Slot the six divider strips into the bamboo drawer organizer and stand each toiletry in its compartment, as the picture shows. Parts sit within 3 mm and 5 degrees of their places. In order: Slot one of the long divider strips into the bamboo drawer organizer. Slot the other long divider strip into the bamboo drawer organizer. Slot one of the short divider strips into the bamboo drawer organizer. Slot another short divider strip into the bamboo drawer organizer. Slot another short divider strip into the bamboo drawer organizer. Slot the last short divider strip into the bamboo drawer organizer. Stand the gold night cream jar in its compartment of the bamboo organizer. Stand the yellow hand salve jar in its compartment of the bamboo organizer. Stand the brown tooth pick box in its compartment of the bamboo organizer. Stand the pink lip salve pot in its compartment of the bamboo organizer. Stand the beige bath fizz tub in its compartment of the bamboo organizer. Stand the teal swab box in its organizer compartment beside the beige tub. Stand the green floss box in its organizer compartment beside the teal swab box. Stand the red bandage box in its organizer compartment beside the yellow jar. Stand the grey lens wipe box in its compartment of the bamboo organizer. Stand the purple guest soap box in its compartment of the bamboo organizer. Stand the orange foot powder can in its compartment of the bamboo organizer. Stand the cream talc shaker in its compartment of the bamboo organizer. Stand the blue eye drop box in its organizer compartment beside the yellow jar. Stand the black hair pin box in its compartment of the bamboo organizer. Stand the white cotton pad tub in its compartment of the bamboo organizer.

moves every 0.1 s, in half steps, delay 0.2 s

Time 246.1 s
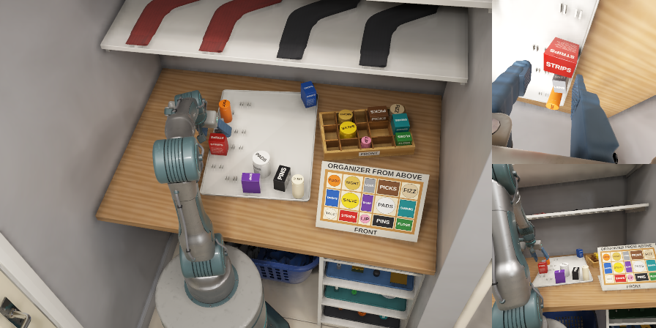C553 R436859552506592538401500515067e438758443

R502532498
R504524497
R506512497500502500485
R504504497
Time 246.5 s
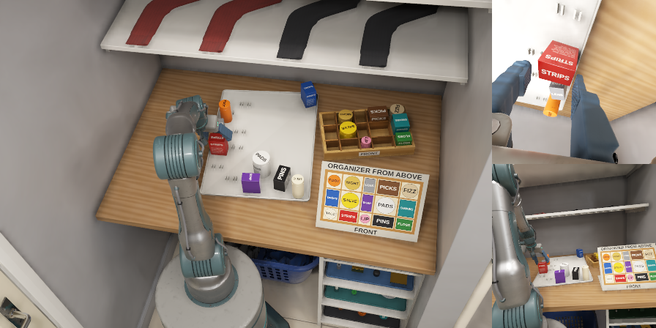C553 R436865552506593537401500515067e437758446

R501500496500500500500
hold
R500496498
R500484498
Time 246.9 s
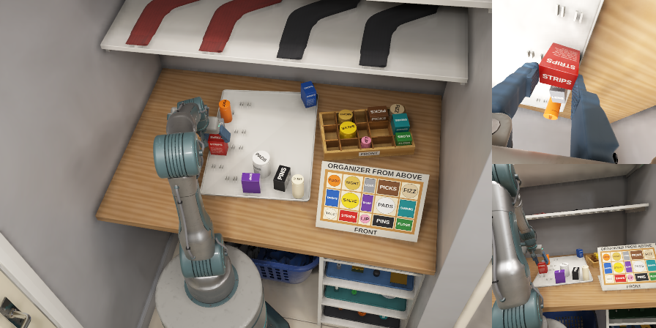C553 R437866552506593537401500516055e437758447

R504470497500500500497
R516466497500500500497
R536470496500498500497
R565472492502496500500
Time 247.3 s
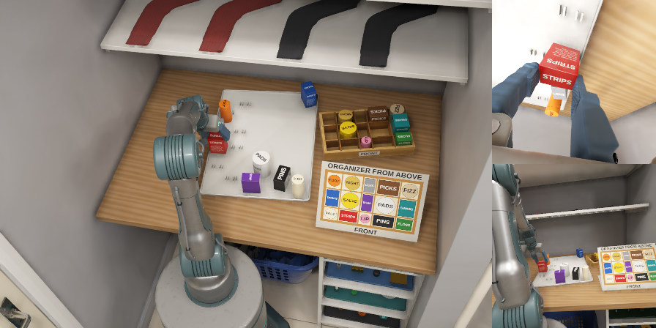C553 R437863552506593537401500516055e437758445

R593472488502496498500
R613476486500496498500
R623482485500496498500
R627488486500496498500
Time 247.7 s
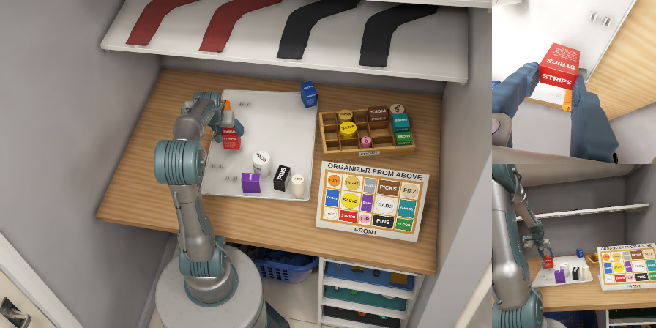C553 R452857551505592538401500513055e439757441

R627490485498496498500
R629494484
R629494483498496498500
R629494483
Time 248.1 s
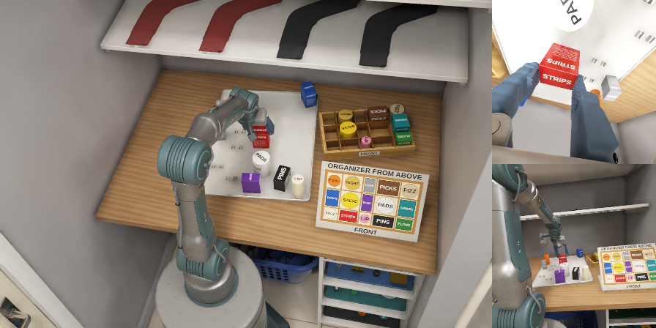C553 R478855548503593538400500509055e442758442

R627494485498496496497
R627494484498496496500
R627494483498496498500
R623494483498496498500
